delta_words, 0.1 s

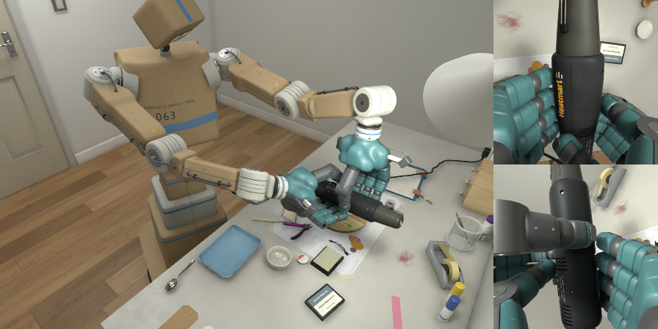R 254 607 684, 90 35 25, -28 92 -27, 53, tips 0 -41 180, 43 38 183, 14 38 183, -14 38 183, -43 38 183. L 292 592 660, -3 99 -16, -70 -14 -70, 57, tips 0 45 180, 43 -38 184, 14 -38 184, -14 -38 184, -43 -37 184. Camera 1605, 0 59 81, 100 0 0

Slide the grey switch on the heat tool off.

R left 7 down 1 away 8 tipaway 0 close 14t500503500i500499500m500499500r500499500l500498500 L right 1 up 2 tipaway 0 close 15t500472494i500513497m500513497r500513497l500515496
